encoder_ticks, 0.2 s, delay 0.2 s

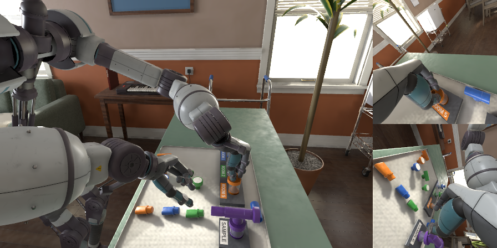R joints 100 73 -104 122 64 -19 -44, 630 -238 148, 64 -1 -77, 1 100 0, 24, tips 21 27 153, 22 89 155, 9 54 93. L joints 87 6 -80 77 32 -110 116, 774 -86 107, 0 0 -100, -59 -81 0, 10, tips 23 -40 152, 31 -69 154, 6 -72 154. Torso joints 486. Base. Camera 702 -713 592, -14 89 -43, 99 14 -3
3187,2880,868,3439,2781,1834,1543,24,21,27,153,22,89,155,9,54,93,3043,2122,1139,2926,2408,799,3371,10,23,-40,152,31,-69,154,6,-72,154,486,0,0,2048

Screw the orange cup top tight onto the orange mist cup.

3187,2878,868,3436,2783,1833,1542,25,21,27,153,22,88,155,9,54,92,3040,2140,1122,2951,2394,842,3326,0,24,-63,145,30,-58,149,7,-63,150,485,0,0,2048
